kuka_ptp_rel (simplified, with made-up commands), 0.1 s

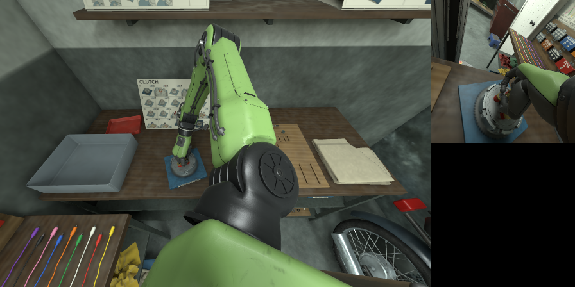R joints -62 122 98 37 41, 355 -342 94, 0 0 -100, -1 100 0, 0, tips 14 36 107, 23 55 109, 7 45 69, -11 42 62. Torso joints 791. Base. Head -66 52. Camera 80 -69 690, 25 -56 -79, -91 -41 0

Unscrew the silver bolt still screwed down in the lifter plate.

GRIP(0.6)
SET_thumb({thumb_x -0.5, thumb_y 1.4, thumb_z -0.7})
